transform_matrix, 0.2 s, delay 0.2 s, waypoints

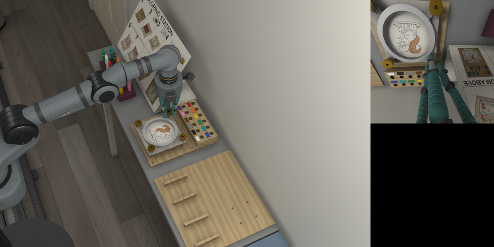R 725 79 921, 3 2 -100, -72 70 -1, 25. Base. Camera 299 -895 2295, 27 53 -81, 91 -41 4
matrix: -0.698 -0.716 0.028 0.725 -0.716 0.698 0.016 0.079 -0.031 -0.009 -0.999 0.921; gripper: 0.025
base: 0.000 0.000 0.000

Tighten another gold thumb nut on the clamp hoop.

matrix: -0.993 0.118 0.031 0.727 0.118 0.993 0.023 0.080 -0.028 0.027 -0.999 0.921; gripper: 0.000
base: 0.000 -0.001 0.000
